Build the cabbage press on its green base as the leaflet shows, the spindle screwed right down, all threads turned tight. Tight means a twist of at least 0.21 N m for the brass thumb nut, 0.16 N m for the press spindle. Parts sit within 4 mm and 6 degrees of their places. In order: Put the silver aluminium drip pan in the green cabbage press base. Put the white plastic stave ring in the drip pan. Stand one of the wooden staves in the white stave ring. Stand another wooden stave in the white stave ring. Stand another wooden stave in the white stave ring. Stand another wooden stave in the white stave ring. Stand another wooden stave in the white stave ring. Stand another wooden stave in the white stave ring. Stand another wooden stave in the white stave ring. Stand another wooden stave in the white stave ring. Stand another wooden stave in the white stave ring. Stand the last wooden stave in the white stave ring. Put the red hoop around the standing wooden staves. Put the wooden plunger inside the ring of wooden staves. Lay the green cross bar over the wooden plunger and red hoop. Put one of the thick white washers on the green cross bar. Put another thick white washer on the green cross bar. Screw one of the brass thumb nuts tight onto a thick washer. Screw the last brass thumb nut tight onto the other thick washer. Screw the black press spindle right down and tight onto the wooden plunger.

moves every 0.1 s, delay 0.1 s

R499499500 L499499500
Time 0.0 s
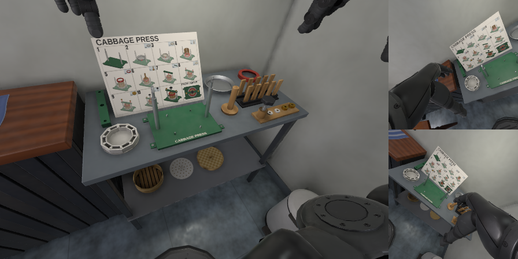C547 R553514314500600500449500586096t515488623i521606624m504606625r487607622l472604602e620516267 L462514316500600500552500414096t515512623i521394624m504394625r487393622l472396602e420489242 E469541

R499496499 L499496499e499502505
R500489498e502493502 L500489498e497504512
R500480497501500500500e503484502 L500480497501500500500e497502516
R500474498e503477500 L500473498e500498516
R499470498e501471498 L499470499e504495515
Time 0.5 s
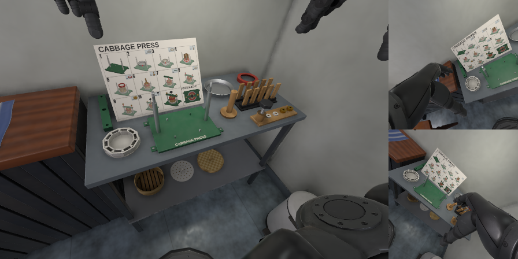C545 R552514316500600501448499586096t515488623i521606624m504606625r487607622l472604602e619516270 L461513318500600501552501414096t515512623i521394624m504394625r487393622l472396602e417496249 E469541

R499473499e501473499 L499474499e505493512
R498476501e502475499 L498478500e504492509
R498478501e502477500 L498480501e504491509
R497478501e502476500 L498480502e505493510
R497481501e503479502 L498482501e504496511
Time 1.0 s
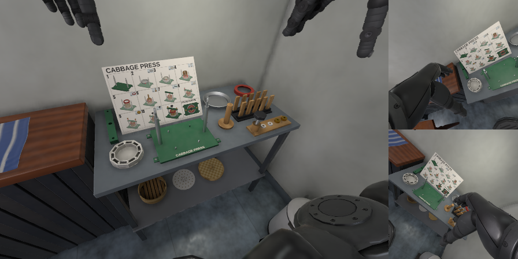C543 R549515322500600501448499586096t515488623i521606624m504606625r487607622l472604602e616515275 L457514324500600501552501414096t515512623i521394624m504394625r487393622l472396602e416505259 E469541

R497488502499500500500e504485504 L497489501499500500500e503501512
L497497501e502505510
hold
R499500500
hold
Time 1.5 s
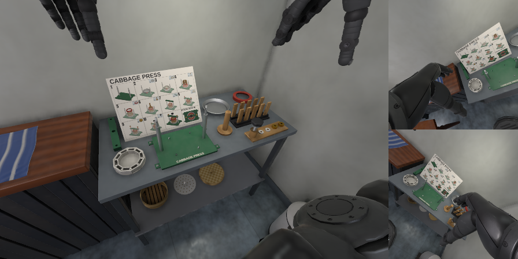C542 R547518324500600500448500586096t515488623i521606624m504606625r487607622l472604602e616517278 L456518326500600500552500414096t515512623i521394624m504394625r487393622l472396602e415512264 E469541

hold
hold
L499499500 B504496500
B511488501
B519478501
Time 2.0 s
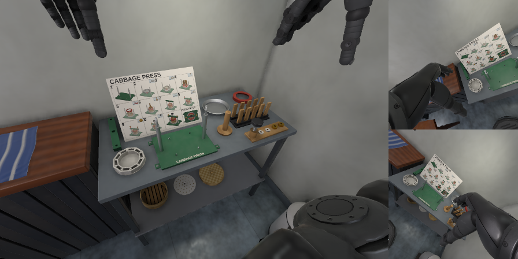C542 R547517324500600501448499586096t515488623i521606624m504606625r487607622l472604602e616517280 L456517326500600500552501414096t515512623i521394624m504394625r487393622l472396602e416511266 E469541

B527469502
B533462502
B538457503
B541453503
B543452503
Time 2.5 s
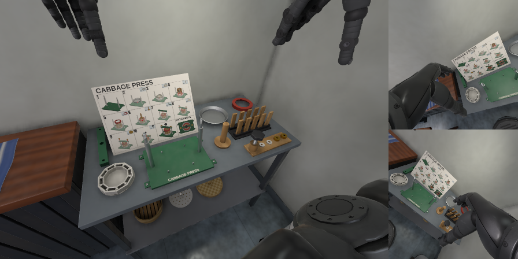C542 R547517324500600500448500586096t515488623i521606624m504606625r487607622l472604602e616517278 L456517326500600500552500414096t515512623i521394624m504394625r487393622l472396602e416511265 E469541

B542453503
B540454503
B536459503
B531466502
B524473501
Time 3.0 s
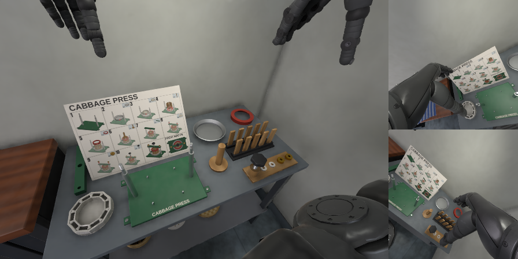C543 R547518324500600499448500586096t515488623i521606624m504606625r487607622l472604602e615516276 L456518325500600499552500414096t515512623i521394624m504394625r487393622l472396602e414511263 E469541

R497497495 B516481501
B508491501
hold
hold
hold
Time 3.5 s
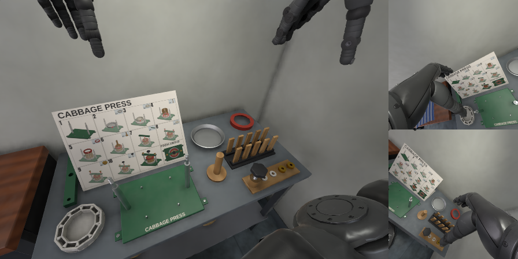C542 R547517323500600500448500586096t515488623i521606624m504606625r487607622l472604602e615516277 L455517325500600500552500414096t515512623i521394624m504394625r487393622l472396602e415511264 E469541

hold
hold
hold
hold
hold
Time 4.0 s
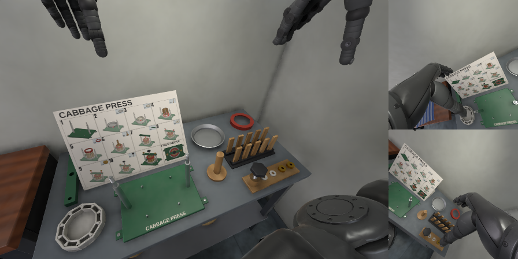C542 R547517324500600500448500586096t515488623i521606624m504606625r487607622l472604602e615517277 L456517326500600500552500414096t515512623i521394624m504394625r487393622l472396602e415511264 E469541

hold
hold
hold
E512505
E538515
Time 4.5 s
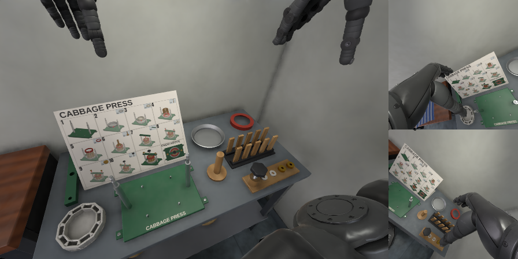C543 R548517324500600500449500586096t515488623i521606624m504606625r487607622l472604602e616517277 L457517326500600500551500414096t515512623i521394624m504394625r487393622l472396602e416511265 E470541

E566526
E580531
E572528
hold
hold
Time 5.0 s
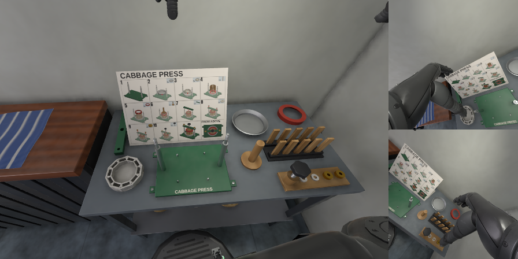C551 R577514303500600500481500598096t515488623i521606624m504606625r487607622l472604602e625514236 L492514336500600500519500402096t515512623i521394624m504394625r487393622l472396602e433508292 E489548

hold
hold
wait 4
Rr500497501
Ri501500500m501500500r500476499l501488505
Ri502500500m502500500r501442481l505457504
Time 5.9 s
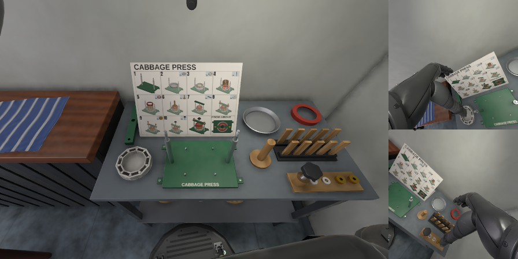C551 R579514301500600500483500599096t515488623i521606624m504606625r487605622l472604602e625514233 L495514337500600500517500401096t515512623i521394624m504394625r487393622l472396602e434508294 E491549

Ri502500500r502440455l507437481
Rr502462451l505450456
Rr501489467l503478458
Rr501499488
Rl500501492
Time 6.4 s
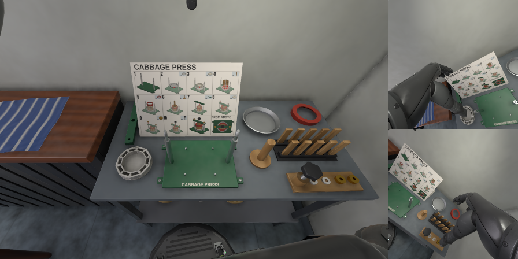C551 R579514301500600500483500599096t515488623i523606624m506606625r489540571l478538566e625514233 L495514337500600500517500401096t515512623i521394624m504394625r487393622l472396602e434508294 E491549

Rr501500498
R499500502499502500500r500500498l500501497
R499503506497506502500r500501496
R500507512495511503500e498495506
R502510517493516505500e497493510
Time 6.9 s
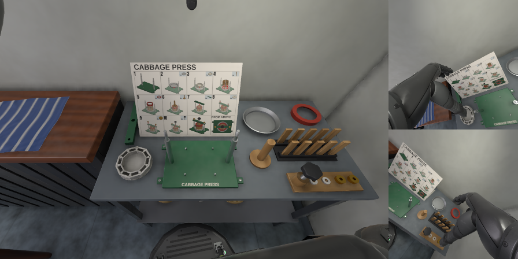C551 R579515303498600497488502599096t515488623i523606624m506606625r490540567l479539560e625512234 L495514337500600500517500401096t515512623i521394624m504394625r487393622l472396602e434508294 E491549

R503515522491522505500e496490512
R505519527490527505500e494486514
R506524530489532505500e492484518
R509528532489536504500e491484521
R511533533490539502500e490484524
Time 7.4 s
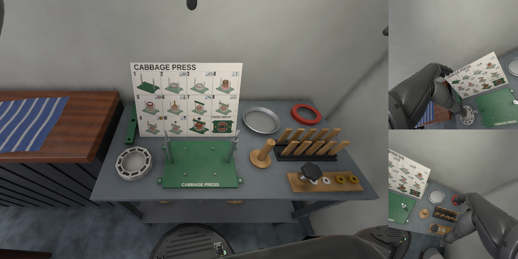C551 R581525314485598485530519593096t515488623i523606624m506606625r490541566l479540560e621505242 L495514337500600500517500401096t515512623i521394624m504394625r487393622l472396602e434508294 E491549

R513537534491541500500e488484527
R515540532493541497500e487486530
R518542530495541495500e487489532
R519542526497540492500e487491533
R520541523499538490500e487493533
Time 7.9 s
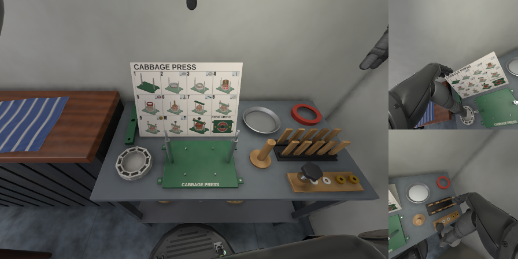C551 R589544330477596485583528549096t515488623i523606624m506606625r490541566l479540560e615498256 L495514337500600500517500401096t515512623i521394624m504394625r487393622l472396602e434508294 E491549

R520539519500534489500e487496533
R519536516502530488500e488499530
R517533512503526488500e489501528
R515527508503522489500e491502524
R513522506503517490500e493502520
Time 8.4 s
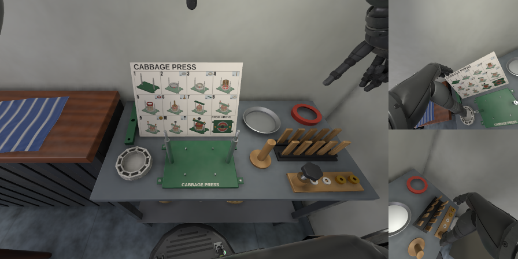C551 R599563339490599496600510500096t515488623i523606624m506606625r490541566l479540560e608497271 L495514337500600500517500401096t515512623i521394624m504394625r487393622l472396602e434508294 E491549

R510516503503512492500
R506510501502508495500
R502504500501504497500
hold
R499499499
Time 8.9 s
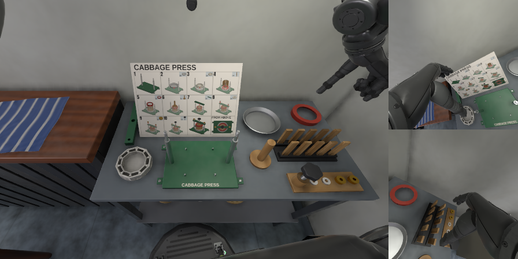C551 R603570341500600500599500484096t515488623i523606624m506606625r490541566l479540560e606498276 L495515337500600500517500401096t515512623i521394624m504394625r487393622l472396602e434508294 E491549

hold
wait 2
R499498499
R498497498
hold
hold
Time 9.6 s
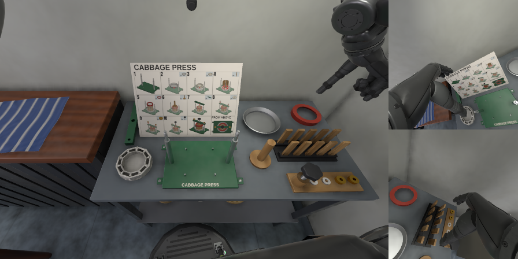C551 R603569341500600500599500484096t515488623i523606624m506606625r490541566l479540560e606498275 L495515337500600500517500401096t515512623i521394624m504394625r487393622l472396602e434508294 E491549

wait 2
R500498499
R503497498501501501500
R506496496502502501500
R510494494502504501500
R514493492502505502500
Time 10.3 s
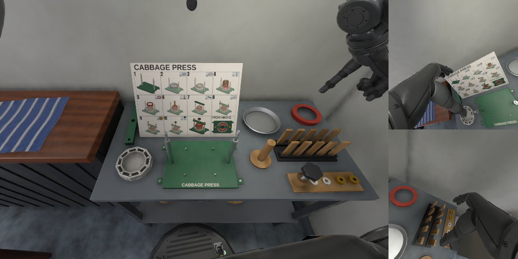C551 R606568340499600501598501481096t515488623i523606624m506606625r490541566l479540560e608498273 L495515337500600500517500401096t515512623i521394624m504394625r487393622l472396602e434508294 E491549

R518493490502506502500
R521493488503506503500e512504481
R523494487504507504500e512504479
R524494485504508505500
R525496483504509505500
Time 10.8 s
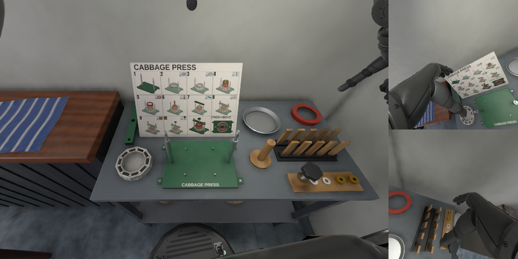C551 R616566335493599507595509470096t515488623i523606624m506606625r490541566l479540560e614500264 L495514337500600500517500401096t515512623i521394624m504394625r487393622l472396602e434508294 E491549

R526499482504509506500
R525503482504508507500
R523506482503508508500
R521509482503508509500
R518513483503507510500e517526479
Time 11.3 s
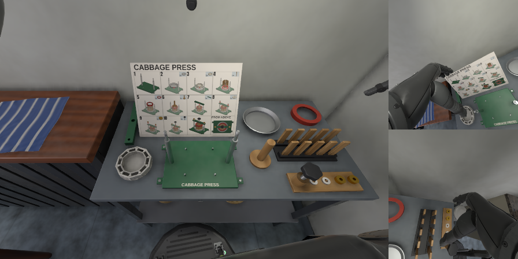C551 R628568327481597515588523458096t515488623i523606624m506606625r490541566l479540560e623509252 L495514337500600500517500401096t515512623i521394624m504394625r487393622l472396602e434508294 E491549

R513516486503506511500e517531482
R509519489503505511500e516534486
R505521493502503511500e514534490
R500523498502502512500e513535495
R495523502502501512500e511535499
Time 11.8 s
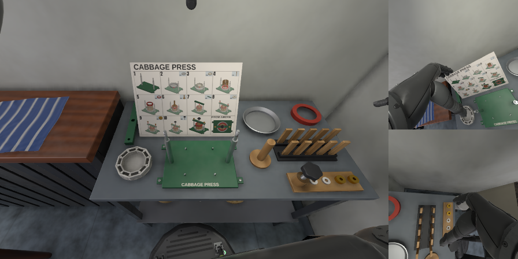C551 R632577323464591522578542454096t515488623i523606624m506606625r490541566l479540560e630525245 L494514337500600500517500401096t515512623i521394624m504394625r487393622l472396602e434508294 E491549

R490522506502499511500e509535503
R485520510502497510500e507535508
R481518514502496510500e505533511
R479515517502495509500e503529515
R477511519501494508500e501524519
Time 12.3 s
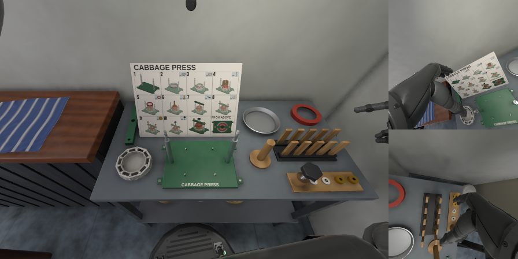C551 R624587328447582523571557459096t515488623i523606624m506606625r490541566l479540560e633541249 L494514337500600500517500401096t515512623i521394624m504394625r487393622l472396602e434508294 E491549

R475507520501493507500e499518521
R473504521502492506500e499515522
R474500521502492504500
R474496521503492503500
R476493520503493502500
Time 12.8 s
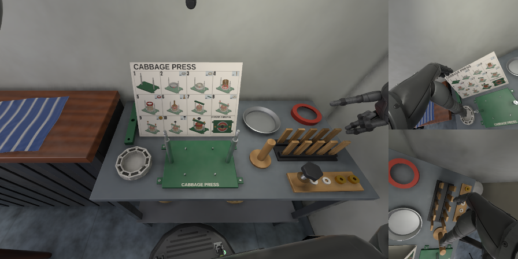C551 R612589338437576517570565470096t515488623i523606624m506606625r490541566l479540560e632549260 L494514337500600500517500401096t515512623i521394624m504394625r487393622l472396602e434508294 E491549

R477491518502493501500e495501521 Le502501500
R478490517502493500500e494498520
R479487516503493499500e495495519
R480486515503493499500e495495518
R485488511502495499500e496495514
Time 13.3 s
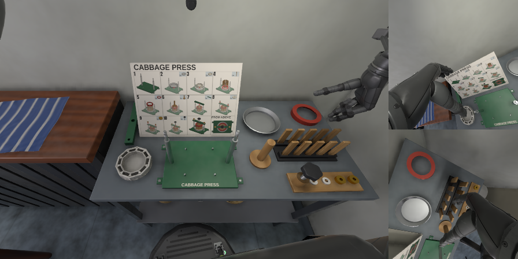C551 R602585346435575513573566481096t515488623i523606624m506606625r490541566l479540560e630549270 L494515337500600500517500401096t515512623i521394624m504394625r487393622l472396602e434509294 E491549

R487488510502496499500e496494513
R489489508502497498500e496494510 Le502499499
R491490506501497498500e497495509
R493492504501497499500e498497506
R495493502e498498504
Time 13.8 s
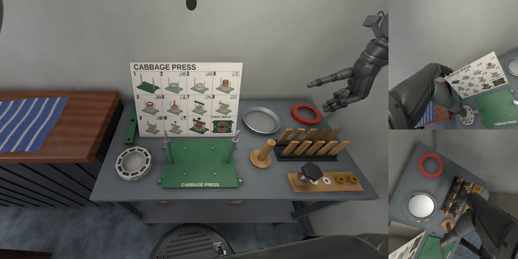C551 R597580350436576510575565487096t515488623i523606624m506606625r490541566l479540560e628546275 L494514337500600500517500401096t515512623i521394624m504394625r487393622l472396602e434508294 E491549

Re499499502
hold
hold
R501511505501500499500t500504501i500493501m500496500
R503524511t500509501i500487501m500491500
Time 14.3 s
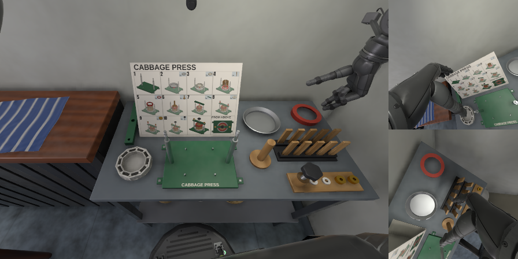C551 R597580351436576511575565488096t515489623i523604625m506606625r490541566l479540560e627546275 L494514337500600500517500401096t515512623i521394624m504394625r487393622l472396602e434508294 E491549

R505537516t500511501i501486501m500488500
R506543519t500513500i501488500m500488500
R507550522t500512500i500489500m500488500
R507553524t500513500i500489500m500488500e491507518
R508554523t500514500i500489500m500488500
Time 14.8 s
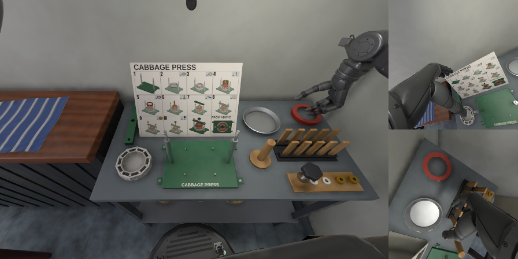C551 R600603361436576510575564488062t515507624i524583626m506587625r490541566l479540560e624550281 L494514337500600500517500401096t515512623i521394624m504394625r487393622l472396602e434508294 E491549

R507550521t500512500i500488500m500488500
R506545517t500510500i500488500m500488500
R504537514t500509500i500487500m500488500
R503528510t500509500i500494500m500488500
R501520506t500510500i500494500m500495500
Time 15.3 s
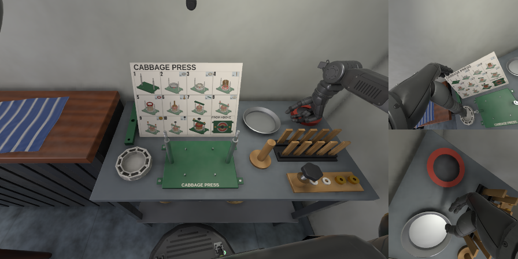C551 R603625370436576510575564488027t515524624i524565626m506568626r490541566l479540560e619556290 L494514337500600500517500401096t515512623i521394624m504394625r487393622l472396602e434508294 E491549

R501510502t500503500m500495500
Rt500504500m501497500
R500499499t500502499i500498499m500498499
Rt501510497i499495498m500496498r500500498l500500498
Rt499500500i500500499m500499500r500499500l500499500
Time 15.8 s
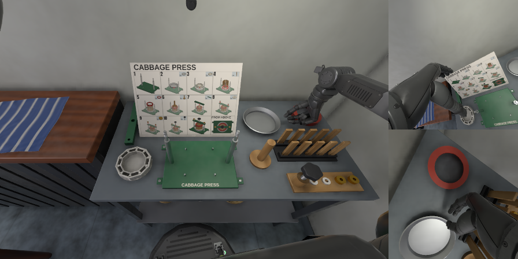C551 R603628371437577511576564488014t516532623i524560625m506562625r490541565l479540559e618557291 L494514337500600500517500401096t515512623i521394624m504394625r487393622l472396602e434508294 E491549

R495503499t500504499i500498499m500497499r500500499l500500499
R487511500t500508498i499496499m500495499r500500498l501500498
R482517501t501514495i499493498m500493497r500500497
R482518501t501510497i499495499m500495498r500500497l501501497
R486513501t499491503i501506502m500505502r500500502l500500502
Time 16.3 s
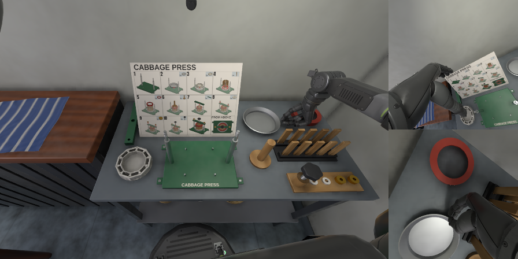C551 R598634372437577511576564488000t516544620i523555623m506555622r490540562l479540557e616559293 L494514337500600500517500401096t515512623i521394624m504394625r487393622l472396602e434508294 E491549

Rr500500502l500500502
Rt499490505i501502502m500502503r500500504l500499503
Rt500500502i500497501m500497501
Rt500504501i500495500m500495500
Rt501507500i500494500m500494500
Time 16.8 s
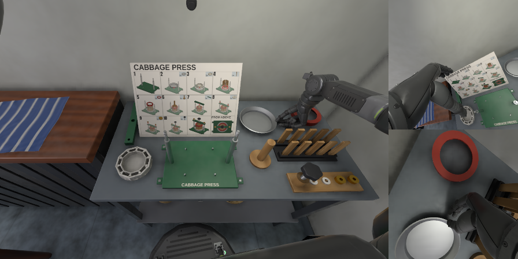C551 R596635372437576511575564488008t514534625i524557626m506557625r490540566l479539560e616560293 L495514337500600500517500401096t515512623i521394624m504394625r487393622l472396602e434508294 E491549

Rt501507500i500494500m500495500
Rt501508499i500495500m500495500
Rt501508498i499496499m500497499r500500499
Rt502517494i498493497m500494497r500500498l500500498
Rt503527488i497489495m499490494r500500497l500500497
